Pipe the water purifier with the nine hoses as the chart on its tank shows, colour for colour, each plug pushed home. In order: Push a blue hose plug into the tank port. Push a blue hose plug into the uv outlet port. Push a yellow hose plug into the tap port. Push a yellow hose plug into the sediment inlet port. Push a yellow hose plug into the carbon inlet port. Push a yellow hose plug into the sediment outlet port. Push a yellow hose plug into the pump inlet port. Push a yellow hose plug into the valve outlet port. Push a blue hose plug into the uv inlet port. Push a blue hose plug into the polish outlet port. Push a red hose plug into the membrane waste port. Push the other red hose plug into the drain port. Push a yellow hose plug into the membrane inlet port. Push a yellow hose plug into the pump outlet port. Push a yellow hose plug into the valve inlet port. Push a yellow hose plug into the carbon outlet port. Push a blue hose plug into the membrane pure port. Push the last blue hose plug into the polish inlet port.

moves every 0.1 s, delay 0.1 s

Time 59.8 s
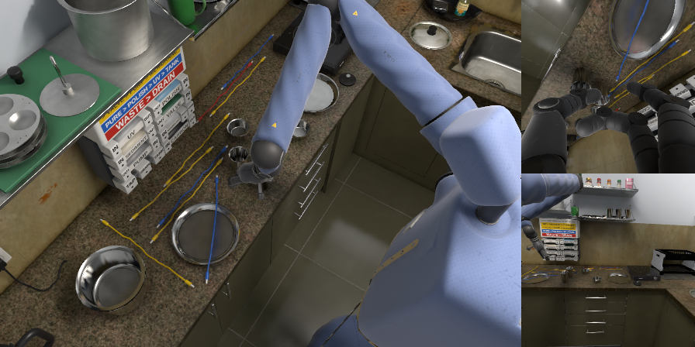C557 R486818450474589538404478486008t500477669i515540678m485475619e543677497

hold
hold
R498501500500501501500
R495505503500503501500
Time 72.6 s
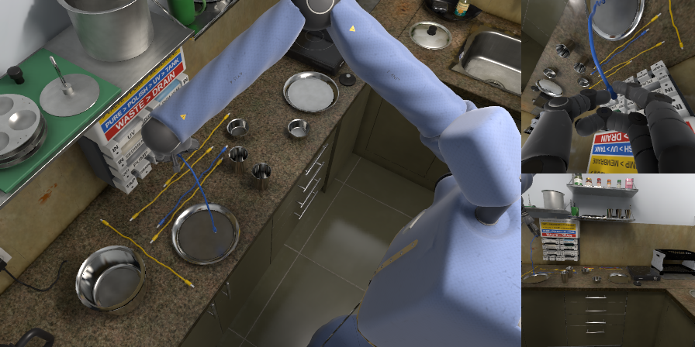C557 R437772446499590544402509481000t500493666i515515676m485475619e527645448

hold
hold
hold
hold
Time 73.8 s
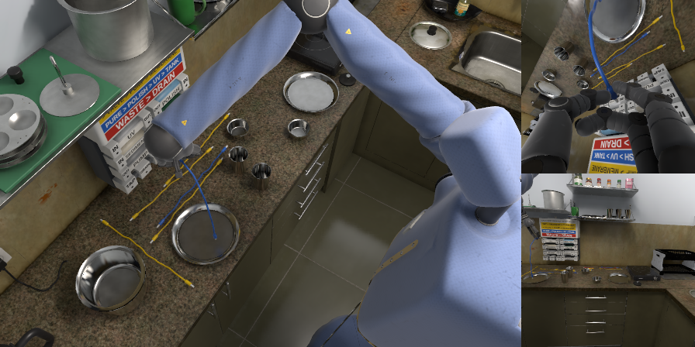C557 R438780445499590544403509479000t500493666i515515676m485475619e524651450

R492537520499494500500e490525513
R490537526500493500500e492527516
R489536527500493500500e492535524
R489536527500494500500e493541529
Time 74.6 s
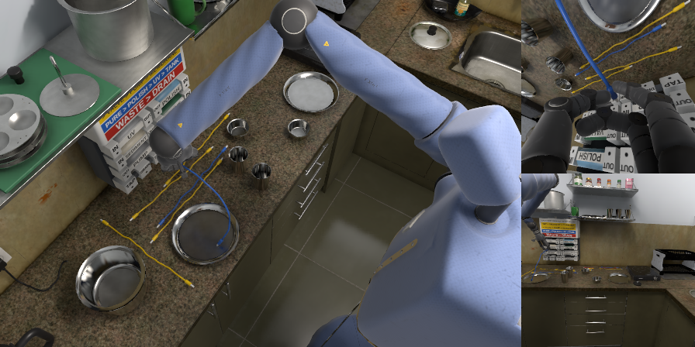C557 R429813466493590542407510464000t500493666i515515676m485475619e518678467

R491540521501495501500e497551524
R491541521500496501500e500559528
R490540521500497501500e500553521
R488536521501497501500e499547513
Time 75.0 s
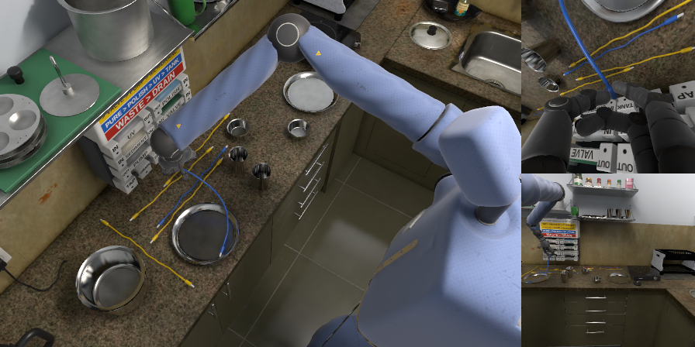C557 R425831476491590542410510459000t500493666i515515676m485475619e518698476

R486529518501497501500e498542508
R485523516500497501500e498536505
R485515514e499529503
R487509512e499528502
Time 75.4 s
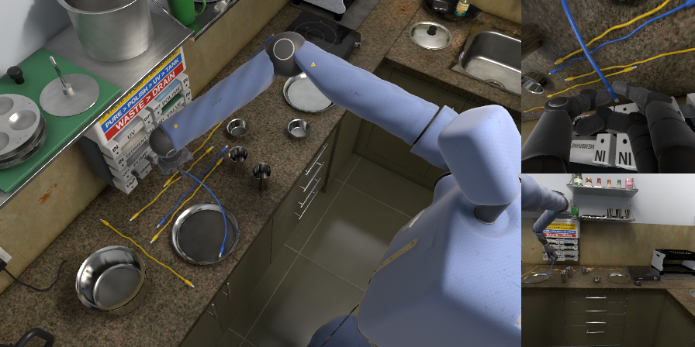C557 R419843484489590542411510455000t500493666i515515676m485475619e517712479

R490504507e499521500
R493501504e497513497
R496498500e497506496
R499498498501499501500e498505498
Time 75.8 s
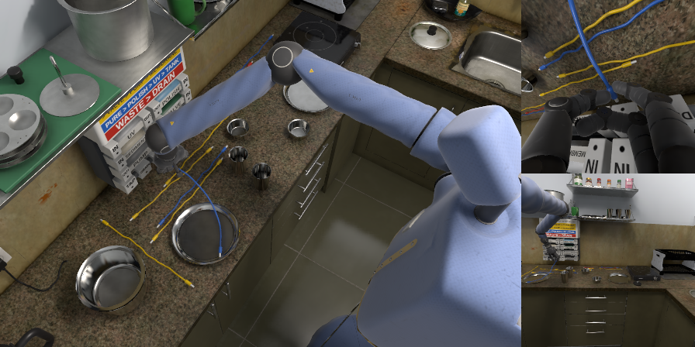C557 R415845488489590541411509455000t500493666i515515676m485475619e517717479

R500498498e498504498
hold
hold
hold
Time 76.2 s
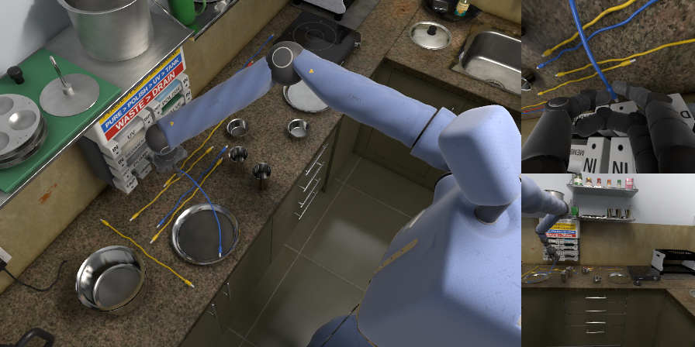C557 R415845487487590542412509454000t500493666i515515676m485475619e517716479

hold
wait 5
R499498500
R497498501499499499500
R494497503
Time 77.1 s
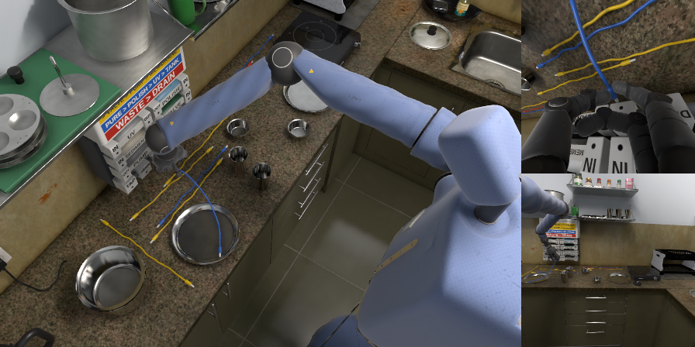C557 R414845488488590542412509454000t500493666i515515676m485475619e517717479

R492496506499498499500
R492496505499498499500
R494497504
R496499502500499500500
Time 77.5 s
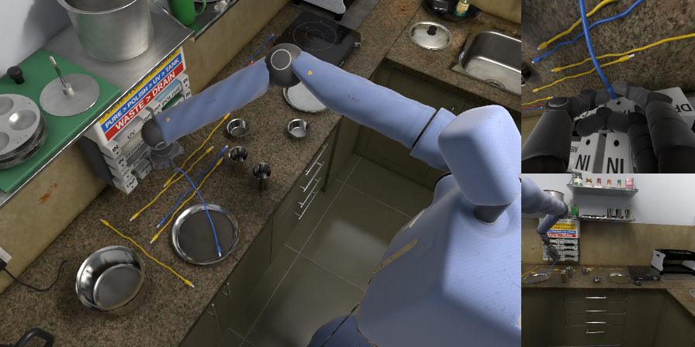C557 R411845490488591540413510452000t500493666i515515676m485475619e516717478

R498500502
R499500501
R499500500
R499499500
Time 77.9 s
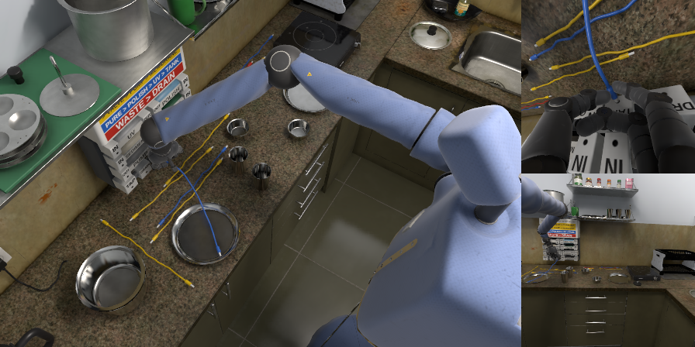C557 R410845491488591540413510451000t500493666i515515676m485475619e516718477

R499499500
hold
hold
hold
R500498499
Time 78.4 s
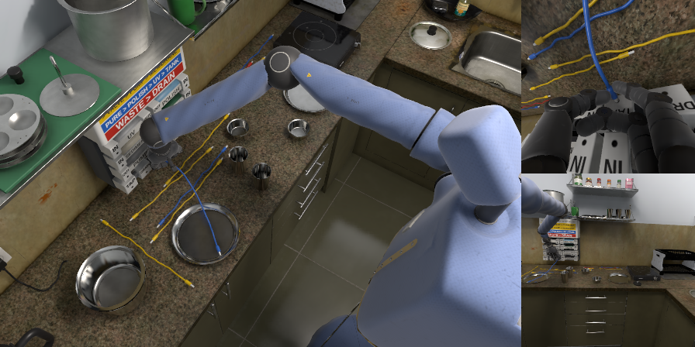C557 R409845492488591540413510451000t500493666i515515676m485475619e516718477

hold
R499498499
R498498500501499501500
R497498500501498502500
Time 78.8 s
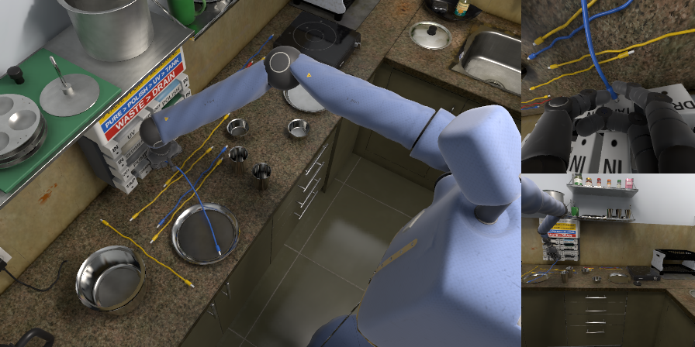C557 R409845492488591540413510451000t500493666i515515676m485475619e515719477

R497498501502498503500e502506503
R497498501e502512503
R497499501501500502500
hold
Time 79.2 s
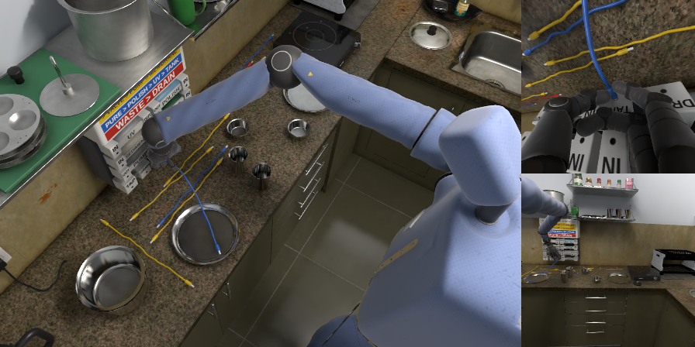C557 R408845493484590541414508449000t500493666i515515676m485475619e517720479

R498497500
hold
hold
hold
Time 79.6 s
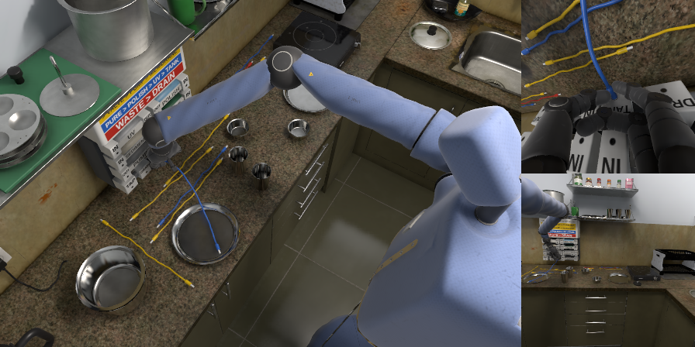C557 R408845493484590541414508450000t500493666i515515676m485475619e517720479

hold
hold
hold
Rt500483504i500514500
Rt500483502
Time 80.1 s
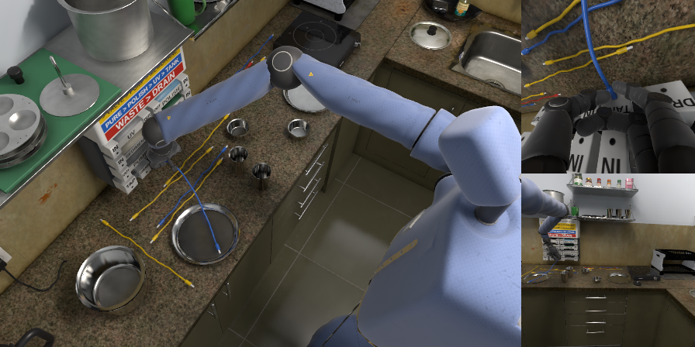C557 R407845493483589541414507449000t500492666i515515676m485475619e517720479

Rt500486500i500515501
Rt500494500i500509502m500500501
Rt500502501i500500501
Rt500504502i500496501m500500502
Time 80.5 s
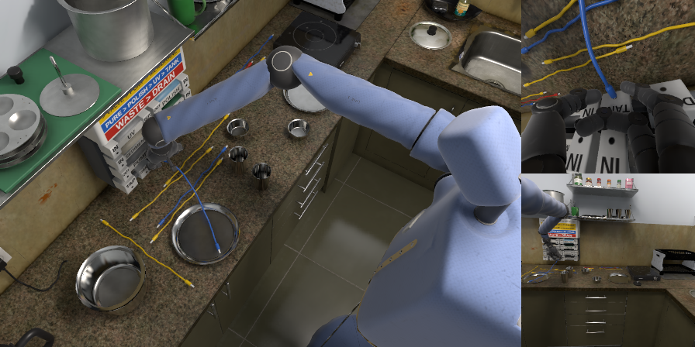C557 R407845493483589542414507449001t500478668i515530677m485475619e517720479

Ri500495500m500500502
hold
hold
R503499497502497504500m500501499
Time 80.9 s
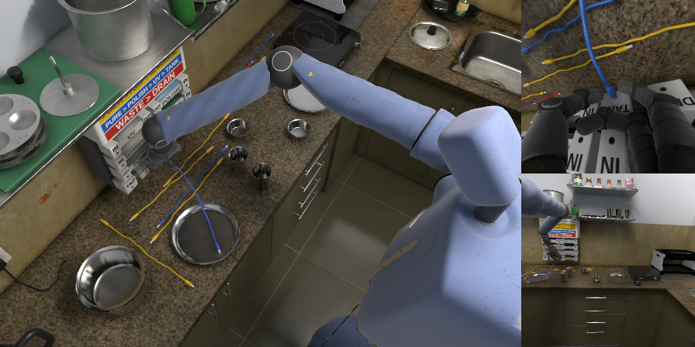C557 R407845493483589542414507449000t500482669i515525677m485474620e517720479

R507500495504494510500m500501498
R511501493506492516500
R513501492507490519500t500501500
R511500492507491516500
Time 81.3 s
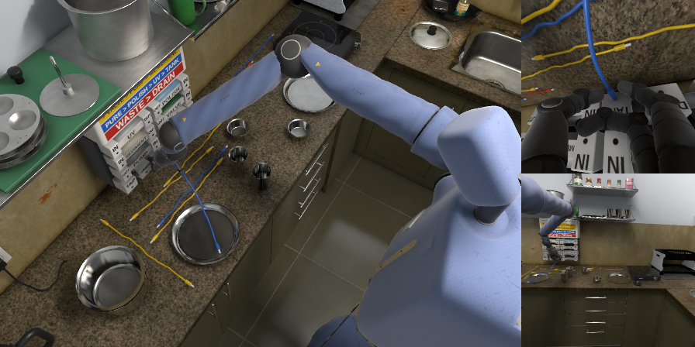C557 R410846491462580546420495441000t500482669i515525677m485475618e527717492

R508499493505494512500i500500501
R503500494503497507500m500500501
hold
Ri500499500
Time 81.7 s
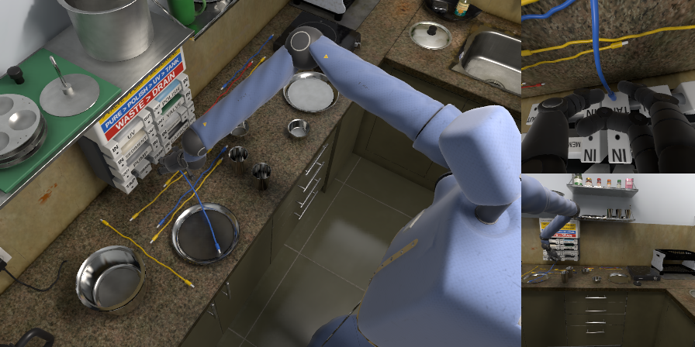C557 R411846489450573548424490436000t500483669i515525678m485475619e530718496

R501498499
hold
hold
R501497499
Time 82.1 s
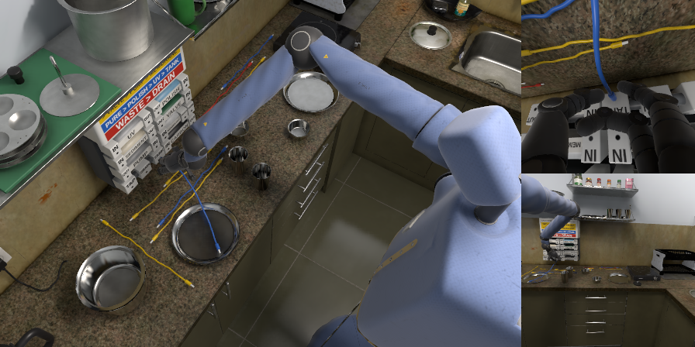C557 R412846490450573547424490436000t500483669i515525678m485475619e531717496

hold
R500497499
R500498499
hold
hold
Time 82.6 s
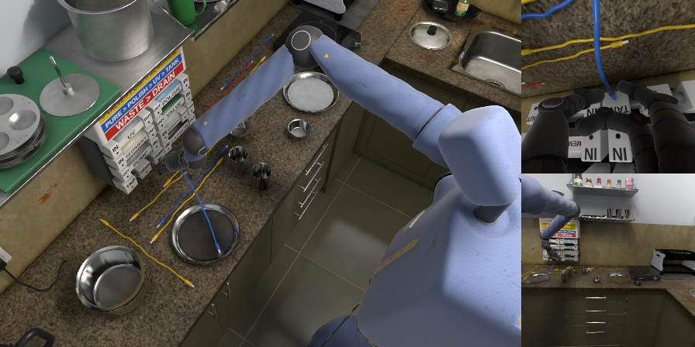C557 R412845490450573547424490436000t500483669i515525678m485475619e531717496

Rt500515498i500481495
Ri500479493
Rt500511499i500479492
Ri500486494
hold
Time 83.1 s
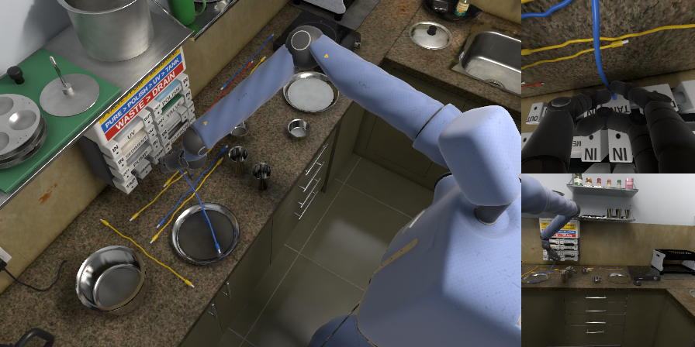C557 R412845490450573547424490436000t500494669i515512675m485475619e531717496

hold
hold
hold
hold
R496498502
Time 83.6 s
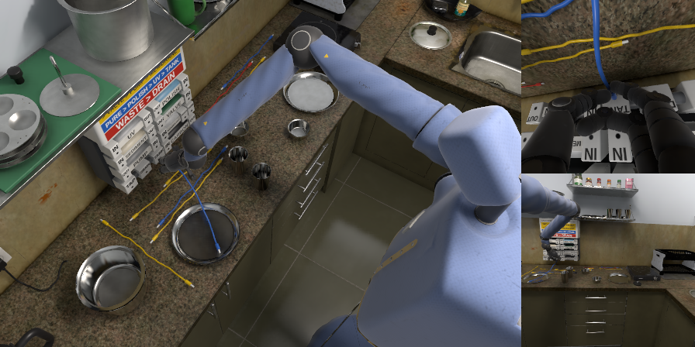C557 R412845490450573547424490436000t500494669i515511675m485475619e531717496

R491498505
R489498506
R488498508t500508496
R487498509t500513492i500481490
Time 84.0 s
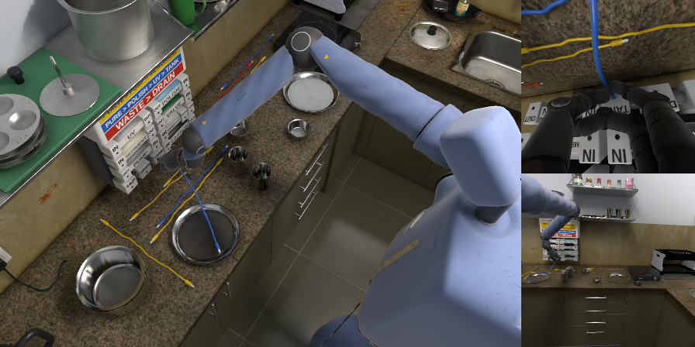C557 R410845491451573547424490436000t500493669i515510675m485475619e530718496

R489499507t500515491i500479488e495502495
R489499507t500519489
R490498507t500524486i500479488
R495498503t500525485
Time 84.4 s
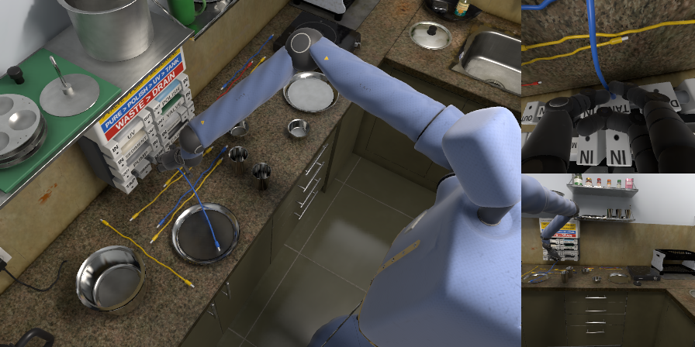C557 R409846492451574547424490436000t500493667i515509673m485475619e530718495

R500498500t500525485
R502498498t500525485
R503497497500500501500
R501497497t500504499
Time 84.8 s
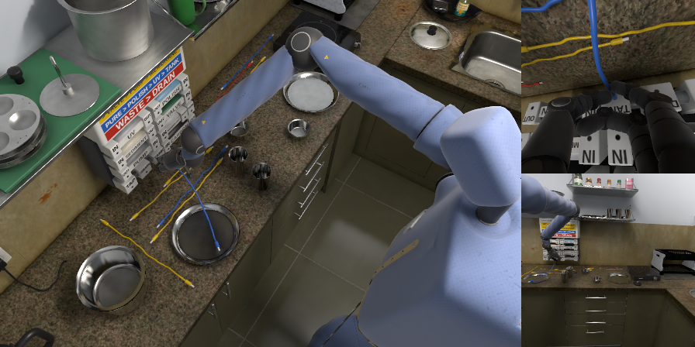C557 R410846491451573547424490436000t500496668i515513674m485475619e531717496

Rt500505497
Rt500505496
Rt500505497
R501498499t500504499
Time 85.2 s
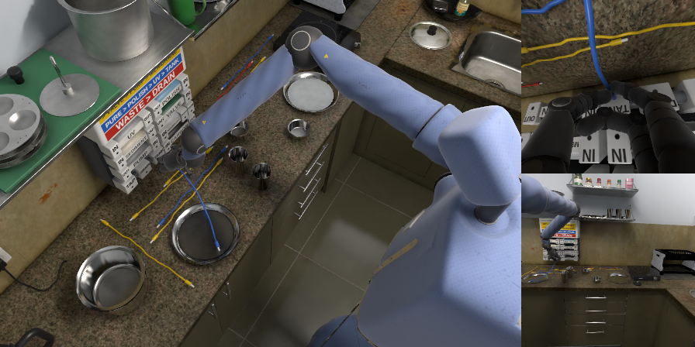C557 R410845491450573547424490436000t500494668i515511674m485475619e531717496

hold
Rt500496501i500512504
Ri500518504
hold
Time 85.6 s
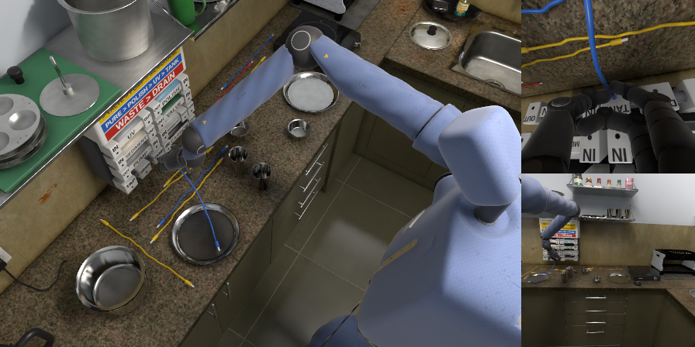C557 R410845491450573547424489436000t500493669i515513675m485475619e531717496

hold
hold
Ri500502500
hold
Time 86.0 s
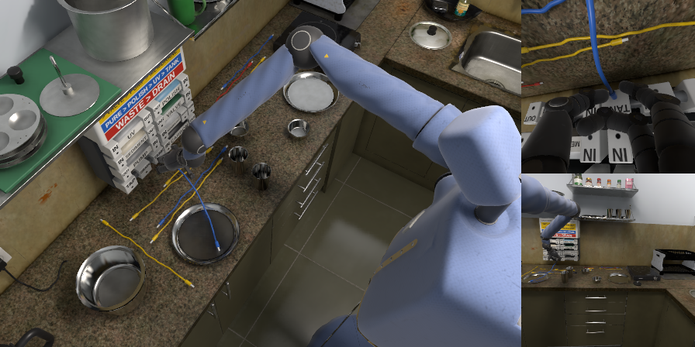C557 R410845491450573547424489436000t500490669i515528678m485475619e531717496

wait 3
R503494497
R506488494
R510481488e501489501
R515476481e502485501
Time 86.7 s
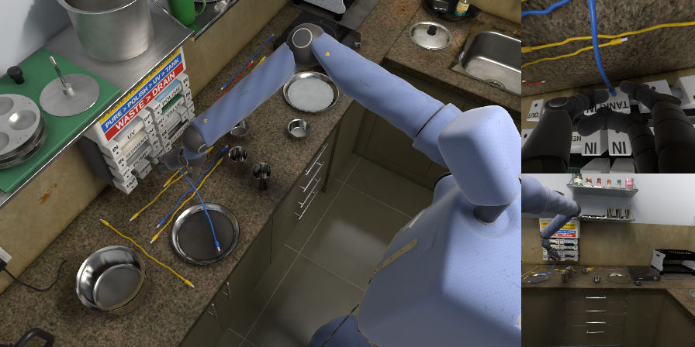C557 R413841489450573547424489436000t500490669i515529678m485475619e532714497

R524469478e507480505
R532465478e511477508
R536462478500499498500e513473508
R535464474501496495500e512471505
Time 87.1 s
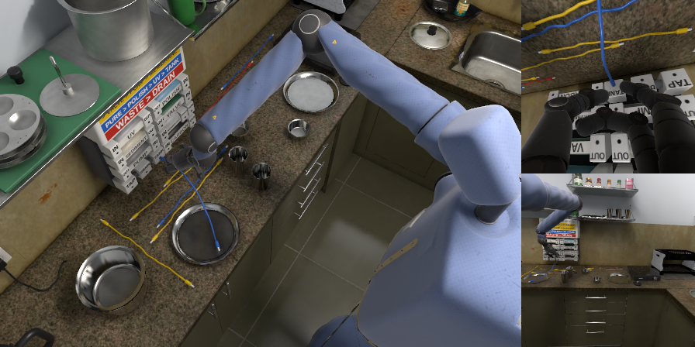C557 R425828480450573546425490435000t500490669i515529678m485475619e537703500

R533473471501490489500e509473502
R531482469501484483500
R528489468500480480500
R526492469500479481500
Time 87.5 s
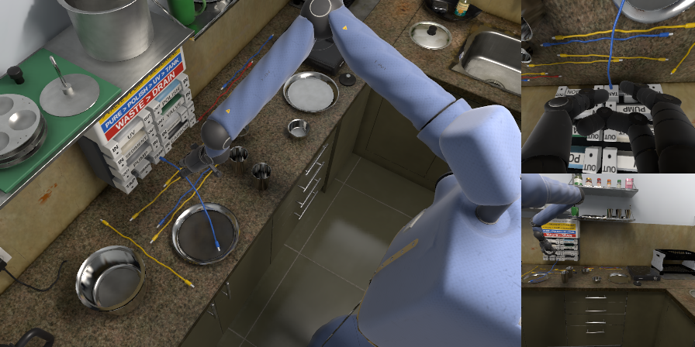C557 R438820468456582538439504421000t500490669i515529678m485475619e541692501

R526494470499478482500e507484501
R526495471498477483500
R525495471498476483500
R523497472497476484500
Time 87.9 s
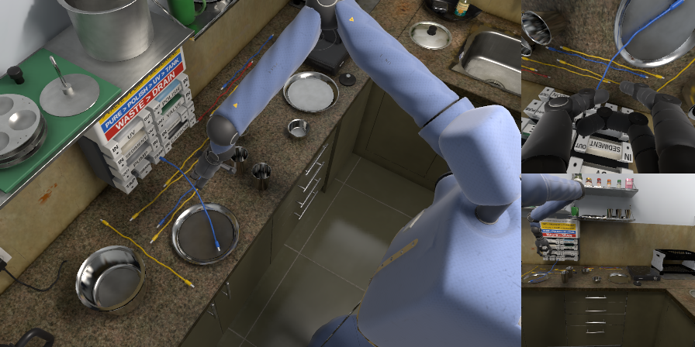C557 R449818455466591524470514405000t500490669i515529678m485475619e544686501

R520499473496475485500
R518502474495475486500e504499503
R516504476494474488500e503501503
R514506477493474489500e502504503
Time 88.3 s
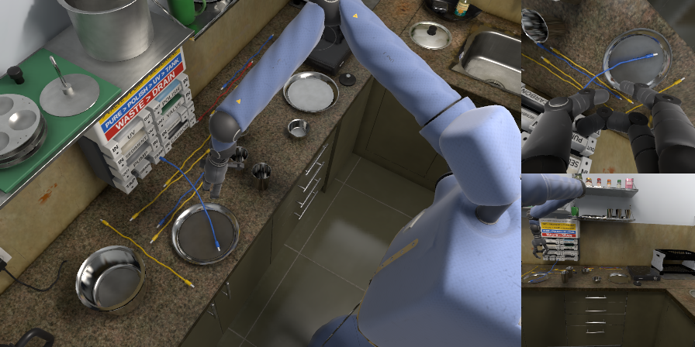C557 R457819445479597509508511401000t500490669i515529678m485475619e545684502

R511508479492474490500e500508503
R509511480492474491500
R506513482491473492500
R505516484490473493500
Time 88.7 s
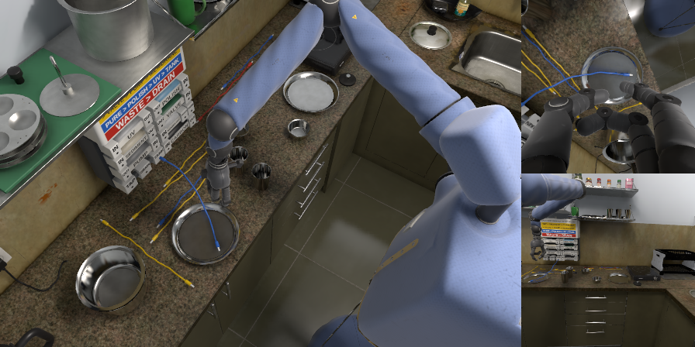C557 R461824437492599492546497411000t500490669i515529678m485475619e544687502

R502518486489474495500
R500520487489475496500e489516495
R497522488488475497500e486519493
R495522489488475498500
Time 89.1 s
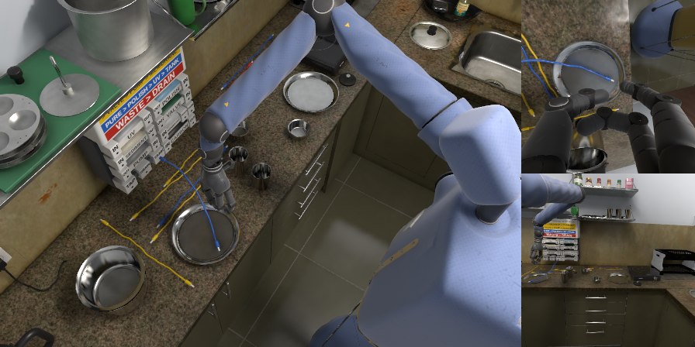C557 R461833431504597475574481436000t500490669i515529678m485475619e540694501

R495526490487475499500
R494528490486476500500
R494532489485476501500
R493532488485478502500
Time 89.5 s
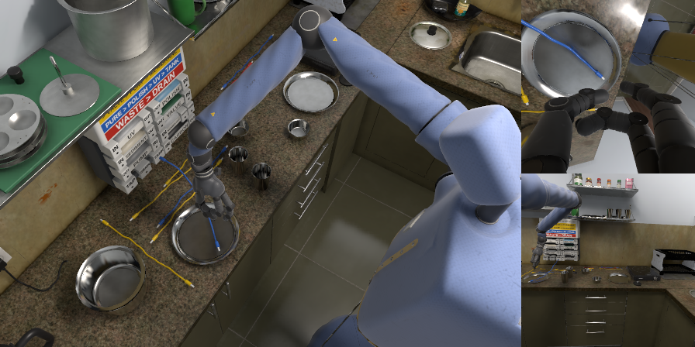C557 R459845427517590460591470472000t500490669i515529678m485475619e532705496

R494533488487481503500
R494532488489484503500e483539487
R496529489492489502500e486537488
R497525490495494501500
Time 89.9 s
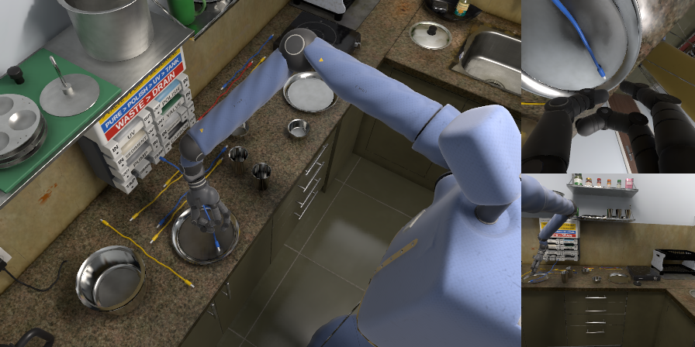C557 R456859422525583451596471499000t500490669i515529678m485475619e525719490

R498517493498497501500
R499511494499499501500
R499504497
hold
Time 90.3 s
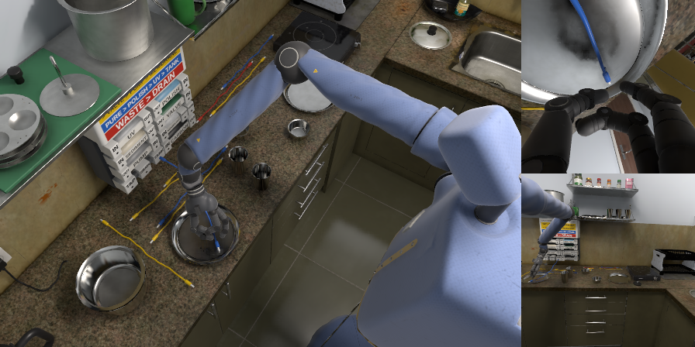C557 R455864420526582449596472503000t500490669i515529678m485475619e523724488

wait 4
R500499499
hold
hold
hold
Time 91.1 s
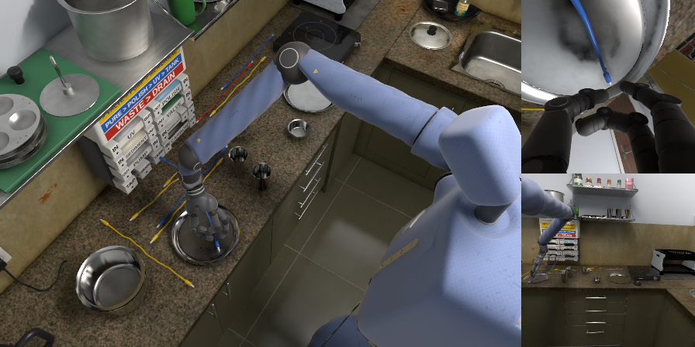C557 R455864420525582449596472502000t500490669i515529678m485475619e524724488

R500502498504499498500
R499505497509499496500
R498511494515500493500e473506464
R498515494519500491500e470516455
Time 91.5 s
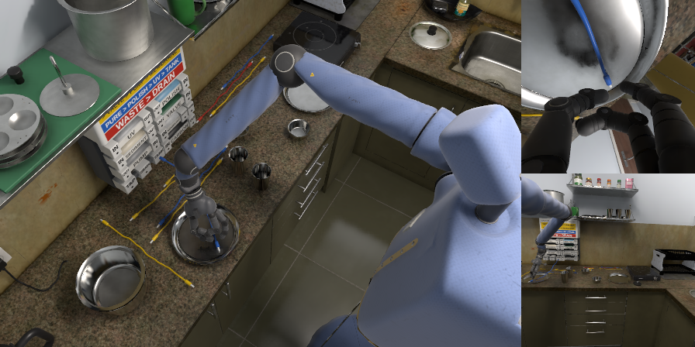C557 R455867420530586459594466499000t500490669i515529678m485475619e518724480

R499517493517500492500e473521457
R500515494512500494500e480519465
R501510497507500497500
R502507497
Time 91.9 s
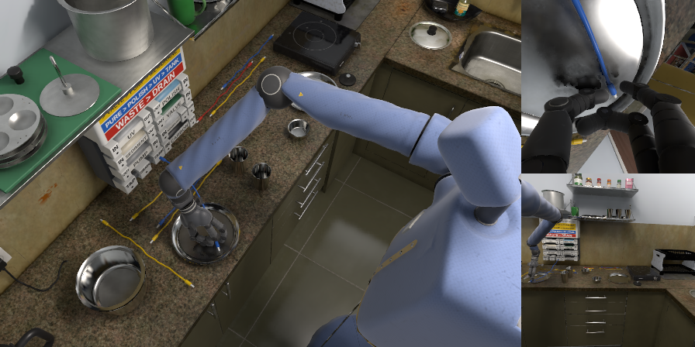C557 R455874418538589473591459492000t500490669i515529678m485475619e510730468

R501503498
Rt500501497
R501501499t500499497
Rt500497497
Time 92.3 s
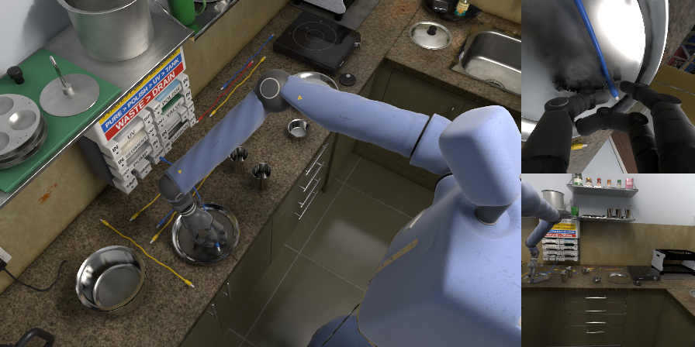C557 R455875418538589474591459492000t500492666i515529678m485475619e510731467

Rt500497497
R501499499t500499497
Rt500501498
Rt500503500
R500498499t500501504
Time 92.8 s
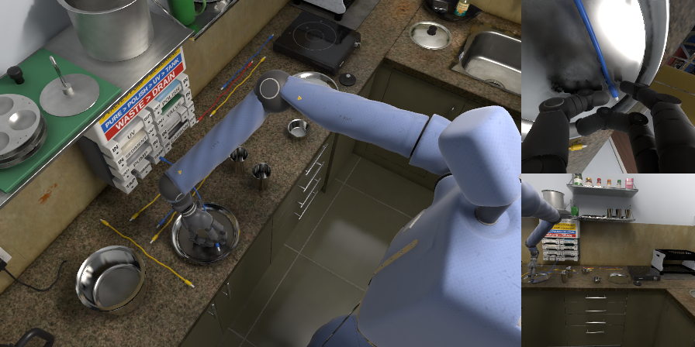C557 R455875418538589474591459492000t500492662i515529678m485475619e510731467

Rt500499506
Rt500498505
Rt500499503i500490500
Rt500500501i500483498
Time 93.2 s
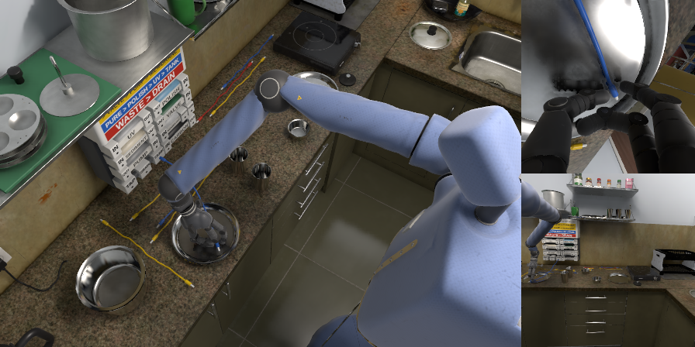C557 R455874418538589474591459492000t500491668i515527678m485475619e510731467

Rt500501498i500483497
Rt500501496i500482495
Rt500500499i500481494
Rt500502497i500480492
